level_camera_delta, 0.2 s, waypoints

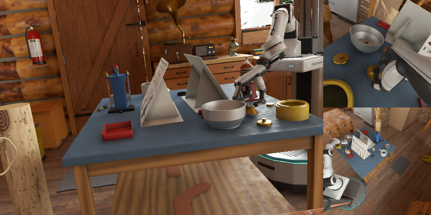R 357 336 1209, 0 98 -21, -100 0 0, 11, tips 24 43 154, 25 89 156, 9 61 91, -14 59 81, -31 59 74. Base. Camera 1097, -3 23 97, 99 11 0

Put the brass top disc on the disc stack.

R500463504500498500489t500505498i501495498m500502498r499502498l500501498 B500500500
